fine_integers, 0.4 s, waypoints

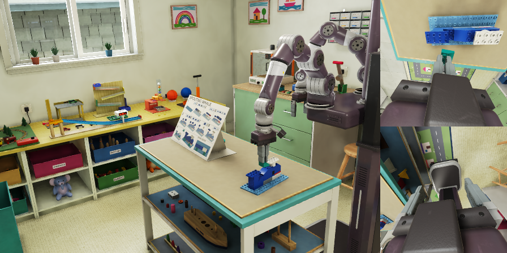R 348 -22 165, 0 0 -100, 0 -100 0, 94. L 6 593 158, 1 0 -100, -6 -100 0, 8. Base. Camera -945 1509 731, 82 -49 -31, -53 -85 -5
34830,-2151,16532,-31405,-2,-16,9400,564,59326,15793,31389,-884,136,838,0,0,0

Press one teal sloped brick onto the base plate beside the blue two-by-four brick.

34848,-2149,16520,-31411,0,-9,9400,-641,60105,7266,31401,2118,39,0,-3,7,-1
